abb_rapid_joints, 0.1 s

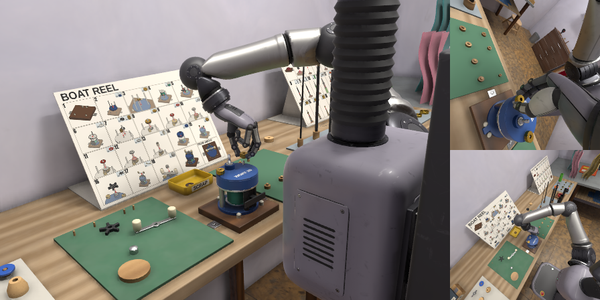R joints 130 36 53 96 -46 -113 -159, 401 -167 123, 0 1 -100, -90 -44 0, 11, tips 12 27 104, 20 50 105, 5 52 106, -8 36 47. Torso joints 597. Base. Camera -158 409 429, 69 -64 -35, -69 -72 -5
MoveAbsJ [130.1,36.0,53.4,95.9,-45.7,-112.7,-158.5], vmax, fine, tool0;
g_MoveTo 11.1;
Set_thumb [11.9,27.2,104.3];
Set_index [20.3,50.0,105.4];
Set_middle [5.2,51.7,105.7];
Set_ring [-8.3,35.9,47.2];
Set_torso [597.5];
Set_base [0.0,0.0,0.0];

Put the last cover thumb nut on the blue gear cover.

MoveAbsJ [130.1,35.6,53.3,95.9,-45.4,-112.9,-158.0], vmax, fine, tool0;
g_MoveTo 0.0;
Set_thumb [12.5,34.4,102.3];
Set_index [19.6,45.8,104.2];
Set_middle [5.1,48.3,104.5];
Set_ring [-8.3,35.9,47.6];
Set_base [0.0,-0.1,0.0];
